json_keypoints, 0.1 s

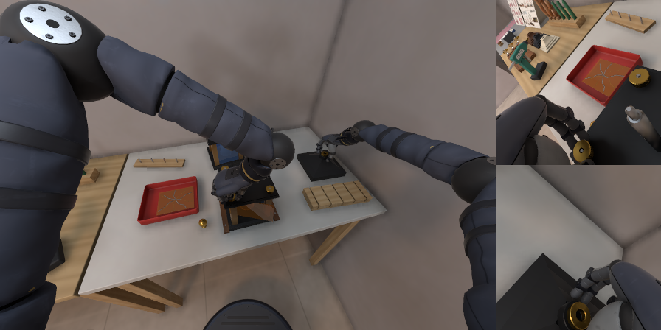R 717 -351 75, 1 -2 -100, 96 27 0, 47, tips 15 16 124, 24 77 126, 7 78 125, -10 40 66, -22 39 60. L 415 49 180, 0 1 -100, -11 -99 -1, 18, tips 16 -30 124, 24 -63 125, 6 -62 124, -11 -43 56, -22 -42 51. Base. Head 0 45. Camera 133 0 590, 71 0 -71, 0 -100 0
{"right": {"points": [715.7, -349.4, 194.9, 684.6, -360.4, 74.8, 749.1, -342.0, 75.1], "thumb": [14.7, 15.7, 124.4], "index": [23.6, 77.4, 125.6], "middle": [6.6, 78.2, 125.4], "ring": [-10.2, 40.0, 66.0], "little": [-21.8, 38.6, 59.9]}, "left": {"points": [415.3, 47.8, 300.0, 412.6, 29.7, 179.9, 416.9, 67.4, 180.2], "thumb": [15.7, -29.9, 124.0], "index": [24.1, -63.4, 124.6], "middle": [5.7, -62.4, 124.4], "ring": [-10.6, -43.0, 56.0], "little": [-22.0, -41.7, 51.1]}, "base": [0.0, 0.0, 0.000], "head": [0.001, 0.782]}

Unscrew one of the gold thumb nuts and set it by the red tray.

{"right": {"points": [714.4, -349.9, 195.5, 683.5, -360.7, 75.2, 748.0, -342.5, 75.7], "thumb": [14.5, 15.9, 124.4], "middle": [6.7, 78.3, 125.4], "ring": [-10.2, 40.0, 66.1], "little": [-21.6, 38.6, 59.8]}, "left": {"points": [414.8, 48.2, 300.0, 417.0, 37.8, 179.9, 413.1, 60.1, 180.0], "thumb": [16.7, -40.9, 121.0], "index": [23.1, -58.4, 123.6], "middle": [5.8, -59.4, 123.4], "ring": [-10.8, -43.2, 55.6], "little": [-21.5, -41.5, 50.7]}, "head": [0.002, 0.783]}
